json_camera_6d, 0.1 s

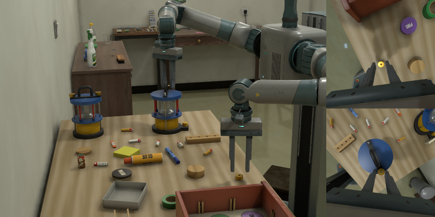R 22 -103 2036, 3 95 30, -81 -16 57, 32. L 251 193 1523, 3 95 30, -100 0 9, 36. Base. Camera 688, -3 -96 -30
{"right": {"position": [0.022, -0.103, 2.036], "rotation": [-0.591, 0.256, -0.765, -0.806, -0.155, 0.571], "gripper": 0.032}, "left": {"position": [0.251, 0.193, 1.523], "rotation": [-0.085, 0.300, -0.950, -0.996, -0.001, 0.089], "gripper": 0.036}, "base": [0.000, 0.000, 0.000]}

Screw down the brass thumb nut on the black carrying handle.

{"right": {"position": [0.017, -0.103, 2.039], "rotation": [0.008, 0.293, -0.956, -0.999, 0.033, 0.001], "gripper": 0.032}, "left": {"position": [0.251, 0.193, 1.523], "rotation": [-0.085, 0.300, -0.950, -0.996, 0.000, 0.089], "gripper": 0.036}, "base": [0.000, 0.000, 0.000]}
